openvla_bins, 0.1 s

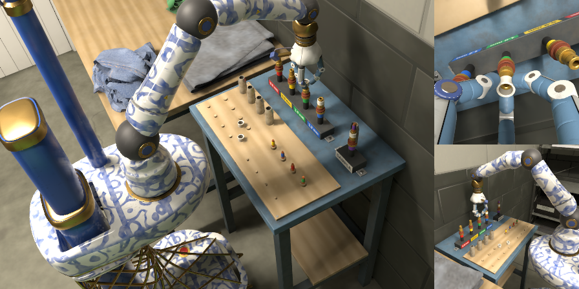R 269 -192 1431, 14 66 74, 40 -72 56, 16, tips 0 -17 146, 14 7 146, -14 8 146. Base. Camera 1101, -14 -66 -74

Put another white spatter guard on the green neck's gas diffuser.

129 130 131 128 128 128 3 128 128 128 128 128 128 128 128 128 128 128 128
